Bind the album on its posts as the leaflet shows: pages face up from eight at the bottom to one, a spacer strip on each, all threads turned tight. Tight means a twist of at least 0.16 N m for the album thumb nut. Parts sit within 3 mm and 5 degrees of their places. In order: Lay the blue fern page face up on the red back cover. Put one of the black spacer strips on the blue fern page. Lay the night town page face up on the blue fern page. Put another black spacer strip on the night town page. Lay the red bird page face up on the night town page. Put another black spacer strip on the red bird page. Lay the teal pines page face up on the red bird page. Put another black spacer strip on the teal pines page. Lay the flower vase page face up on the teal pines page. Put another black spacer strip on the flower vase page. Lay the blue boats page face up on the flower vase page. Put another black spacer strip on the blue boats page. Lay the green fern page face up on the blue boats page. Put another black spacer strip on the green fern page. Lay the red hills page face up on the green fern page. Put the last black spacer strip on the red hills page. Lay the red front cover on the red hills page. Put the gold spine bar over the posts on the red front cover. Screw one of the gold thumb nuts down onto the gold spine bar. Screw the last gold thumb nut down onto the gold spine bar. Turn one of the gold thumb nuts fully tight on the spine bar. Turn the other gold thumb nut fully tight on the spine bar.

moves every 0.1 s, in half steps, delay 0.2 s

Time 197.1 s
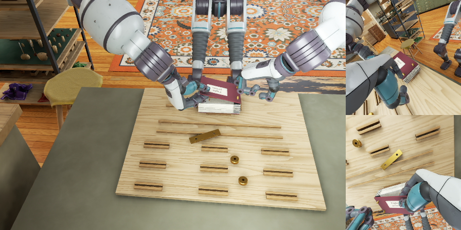C544 R515670450577537552465593486003t522546653i530568655m506569654e411578502 L553669440500600505587503451013t524466633i526418635m509446593e664579483

R499504504481498513500i500509499 L418536451504548499500e355544440
R498500501482500521500t500497501i500505500 L418534451504548501500e345546448
R500500500482500526500i500501500m500506502 L421530452503548501500e343538461
R500504500482498526500i500499500e520464491 L429532458502544499500e348538474
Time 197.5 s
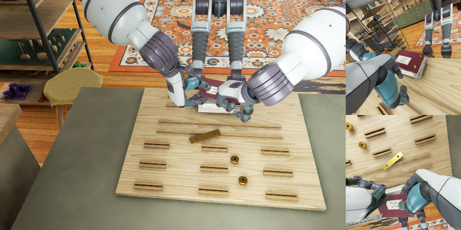C544 R515670450572549548458587473015t521540653i530577654m506574653e410572504 L535675430500600510563507423013t524466633i526418635m509446593e635589467

R494502494485500523500m500500501e511486494 L445522465501534497500e374528488
R485504488488500519500e509492495 L460516476499522498500
R476494485492500513500 L480508486497512499500
R472476480494500506500
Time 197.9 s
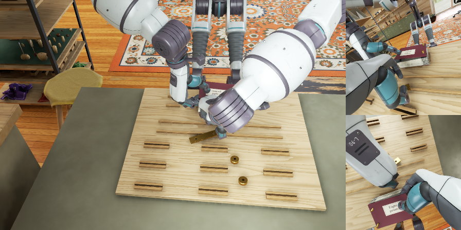C544 R514671449562567541444575464016t522540654i530576654m506576655e414565502 L521681422502599513538511408013t524466633i526418635m509446593e603597461

R470450481496500501500m500500499
R465432485493496498500e471474536
R445442490480490490500e440488564
R424466496467484480500e412516591
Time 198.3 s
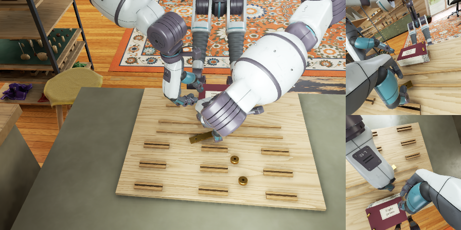C544 R507664445559571538441570460016t522540654i530576654m506576654e412562505 L519682421503599512535510407013t524466633i526418635m509446593e597599461

R409480497461480474500e398540611
R405484496456480473500e401554621
R407484495454480474500e410562626
R409484497456480473500e423566623
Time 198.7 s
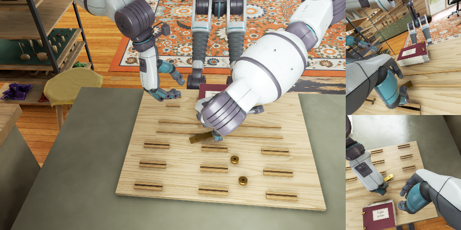C544 R491657443565571529458565437016t522540654i530576654m506576654e396563522 L519682421503599511535510407013t524466633i526418635m509446593e598598461

R411486496458480473500
R415488495459482474500
R430492495467486480500
R452494496478492487500
